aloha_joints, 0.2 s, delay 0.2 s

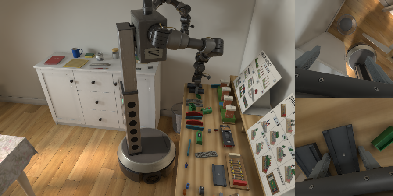R joints 77 0 -125 88 -54 -11 22, 430 -49 815, 0 0 -100, -42 -91 0, 69. L joints -55 131 32 106 -55 13 140, 482 440 1059, 0 0 -100, 0 -100 0, 110. Torso joints 854. Base. Camera -239 -1440 1716, 15 83 -54, 98 -20 -3
[-0.968, 2.284, 0.559, 1.852, -0.964, 0.227, 2.439, 1.00, 1.346, 0.006, -2.185, 1.531, -0.951, -0.200, 0.390, 0.62, 0.854, 0.000, 0.000, 0.000]

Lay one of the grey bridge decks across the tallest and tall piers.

[-0.968, 2.284, 0.559, 1.852, -0.964, 0.228, 2.439, 1.00, 1.346, 0.008, -2.185, 1.530, -0.951, -0.199, 0.387, 0.43, 0.854, 0.000, 0.000, 0.000]
